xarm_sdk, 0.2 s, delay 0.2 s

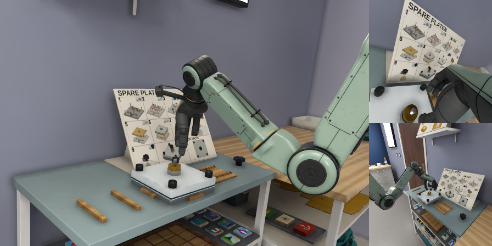R 591 78 129, 3 -2 -100, 78 -63 4, 55, tips 20 19 149, 30 93 150, 8 94 150, -13 48 80. Base. Camera -92 691 377, 73 -66 -19, -65 -75 9
arm.set_servo_cartesian([590.8, 77.9, 128.6, 177.9, -0.1, 51.1])
arm.set_gripper_position(407)
arm.move_thumb(19.5, 19.1, 149.0)
arm.move_index(30.3, 93.0, 150.3)
arm.move_middle(8.4, 93.7, 150.1)
arm.move_ring(-13.3, 48.0, 79.6)
base.move(0.0, 0.0, 0.0)

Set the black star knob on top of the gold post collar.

arm.set_servo_cartesian([604.4, -32.5, 115.1, 177.8, -0.3, 54.0])
arm.set_gripper_position(412)
arm.move_thumb(19.6, 18.7, 149.0)
arm.move_index(30.2, 93.4, 150.4)
arm.move_middle(8.4, 94.0, 150.0)
arm.move_ring(-13.3, 48.0, 79.7)
